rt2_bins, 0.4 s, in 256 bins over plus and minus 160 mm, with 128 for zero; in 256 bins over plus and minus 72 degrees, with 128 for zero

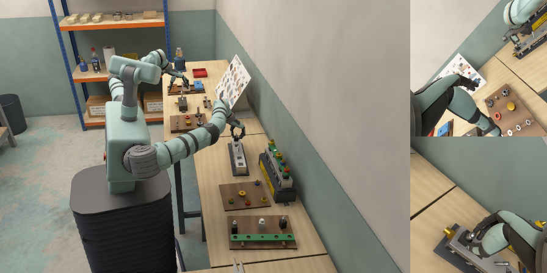R 588 139 81, -7 5 -100, 94 -33 -8, 18, tips 13 23 104, 18 56 105, 3 50 104. L 352 423 265, 0 0 -100, -100 0 0, 81, tips 13 10 103, 18 -89 104, 3 -90 105. Base. Camera 57 -1152 1002, 22 80 -55, 96 -28 -1

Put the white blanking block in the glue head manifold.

0 118 70 154 124 123 125 150 128 124 128 128 132 128 128 137 129 128 128 128 128 128 128 0 128 128 128 128 128 128 128 128 128 128 128 128
